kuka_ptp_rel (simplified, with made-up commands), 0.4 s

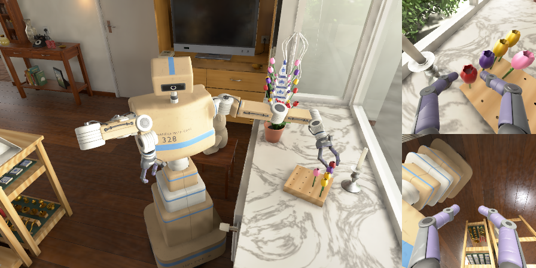R joints 123 31 -88 135 -84 38 -112, 245 -207 236, -15 -5 -99, 62 -78 -5, 36, tips 0 -27 146, 0 26 147. L joints 77 54 87 17 55 -71 -55, 449 725 144, 81 -12 -58, -15 -99 -1, 42, tips 0 29 146, 0 -29 146. Torso joints 376. Base. Camera 1205 -324 1110, -77 30 -56, 38 92 -2

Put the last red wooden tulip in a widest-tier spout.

R: GRIP(35.8)
L: GRIP(27.1)
L: SET_thumb({thumb_x 0.0, thumb_y -7.1, thumb_z 0.0})
L: SET_index({index_x 0.0, index_y 9.5, index_z 0.0})
